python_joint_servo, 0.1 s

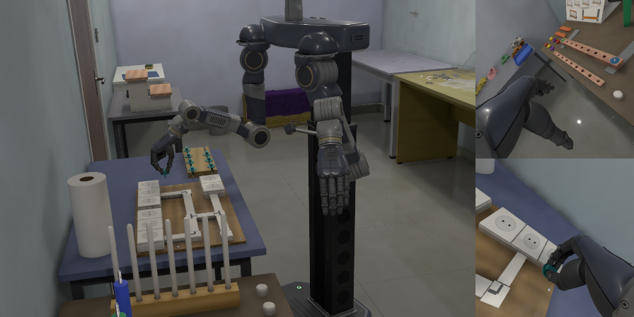R joints 27 5 -27 109 -8 -78 15, 462 -232 103, -1 0 -100, 96 -27 -1, 6, tips 15 35 124, 23 56 125, 6 56 125, -10 42 56, -22 42 51. L joints 105 27 -49 119 16 -99 16, 268 538 215, 0 0 -100, -50 -87 0, 96, tips 15 12 123, 21 -106 124, 4 -106 125, -13 -107 122, -28 -104 102. Torso joints 653. Base. Camera 976 1588 772, -39 -86 -33, -90 43 -6
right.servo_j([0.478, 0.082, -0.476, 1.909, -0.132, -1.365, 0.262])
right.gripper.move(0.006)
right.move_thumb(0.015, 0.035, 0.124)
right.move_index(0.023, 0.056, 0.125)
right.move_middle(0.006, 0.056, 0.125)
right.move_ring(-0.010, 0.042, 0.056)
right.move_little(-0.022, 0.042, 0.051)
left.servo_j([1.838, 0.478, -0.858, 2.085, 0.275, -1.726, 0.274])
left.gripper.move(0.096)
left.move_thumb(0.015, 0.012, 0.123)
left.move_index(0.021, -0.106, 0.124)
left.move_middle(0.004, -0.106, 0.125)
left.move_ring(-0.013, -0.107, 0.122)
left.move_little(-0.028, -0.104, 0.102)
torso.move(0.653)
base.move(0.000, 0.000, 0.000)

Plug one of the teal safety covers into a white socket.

right.servo_j([0.386, 0.212, -0.564, 1.792, -0.164, -1.392, 0.453])
right.gripper.move(0.000)
right.move_thumb(0.016, 0.050, 0.119)
right.move_index(0.022, 0.050, 0.123)
right.move_middle(0.006, 0.048, 0.121)
right.move_ring(-0.011, 0.043, 0.055)
right.move_little(-0.021, 0.041, 0.051)
left.servo_j([1.838, 0.478, -0.857, 2.085, 0.277, -1.727, 0.274])
